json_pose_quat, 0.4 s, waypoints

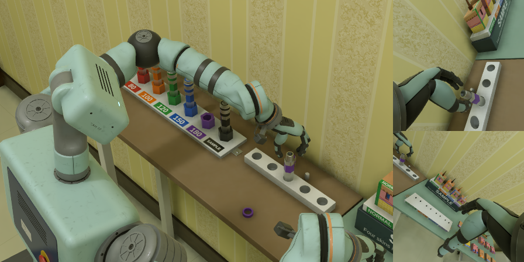R 317 -472 329, 0 0 -100, 100 0 0, 81, tips 13 -10 103, 18 89 104, 3 90 105. L 576 -33 113, 0 0 -100, -92 38 0, 35, tips 12 -15 105, 20 -63 105, 5 -64 105. Base. Camera -212 -875 1237, 39 63 -67, 82 -57 -5
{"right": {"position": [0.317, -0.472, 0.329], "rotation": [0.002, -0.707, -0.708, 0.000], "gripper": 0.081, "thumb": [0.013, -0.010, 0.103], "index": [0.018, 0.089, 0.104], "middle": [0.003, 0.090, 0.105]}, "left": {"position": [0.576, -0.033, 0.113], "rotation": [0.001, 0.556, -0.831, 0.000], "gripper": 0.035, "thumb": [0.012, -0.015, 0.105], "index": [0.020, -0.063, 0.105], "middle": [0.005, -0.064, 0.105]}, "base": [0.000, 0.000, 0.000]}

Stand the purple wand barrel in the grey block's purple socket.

{"right": {"rotation": [0.001, -0.707, -0.708, 0.000]}, "left": {"position": [0.575, -0.032, 0.068], "gripper": 0.009, "thumb": [0.013, -0.030, 0.105], "index": [0.020, -0.050, 0.106], "middle": [0.005, -0.052, 0.105]}}
